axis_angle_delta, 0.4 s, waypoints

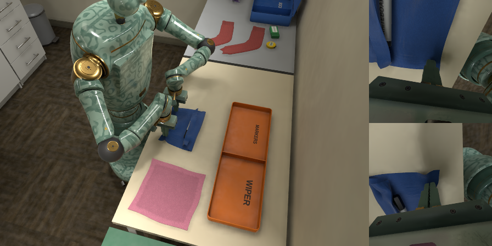R 369 -142 22, 1 -1 -100, -98 -19 -1, 2. L 340 19 21, 1 0 -100, -98 -19 -1, 0. Base. Camera 819 -796 1091, -29 55 -78, 89 46 -1

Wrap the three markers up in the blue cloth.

right position: 0.0 0.0 0.2; rotation: 0.43 0.79 0.44 0.7; gripper: 0.3
left position: 0.0 -0.1 0.3; rotation: -0.14 0.99 0.01 0.6; gripper: 0.3
base: 0.0 0.0 0.0
